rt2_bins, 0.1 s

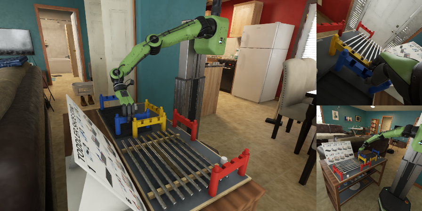R 124 -725 99, 6 -3 -100, 99 -13 6, 16, tips 15 35 126, 22 67 126, 2 66 130, -10 40 66. Base. Camera 799 -1090 441, -73 59 -34, 62 78 3

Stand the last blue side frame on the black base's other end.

0 128 128 128 128 128 128 192 128 125 128 128 130 128 128 130 127 128 128 128 128 128 128
